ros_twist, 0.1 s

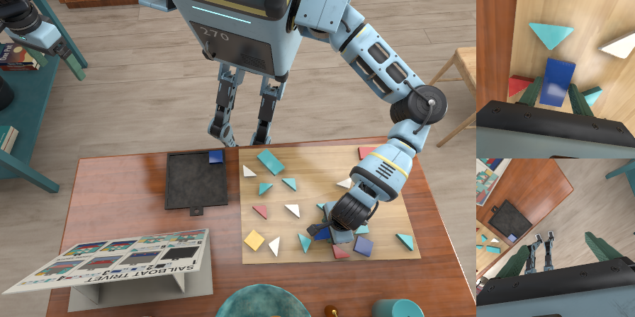R 461 -294 408, 0 0 -100, 0 -100 0, 110. L 461 483 28, -1 0 -100, -85 -52 0, 53. Camera 748 328 918, -40 -20 -89, -41 91 -2

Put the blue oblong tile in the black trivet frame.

right_twist: {linear: {x: 0.000, y: 0.000, z: 0.000}, angular: {x: 0.00, y: 0.00, z: 0.00}}
right_gripper: {position: 0.110}
left_twist: {linear: {x: 0.000, y: 0.000, z: 0.000}, angular: {x: 0.00, y: 0.00, z: 0.00}}
left_gripper: {position: 0.042}
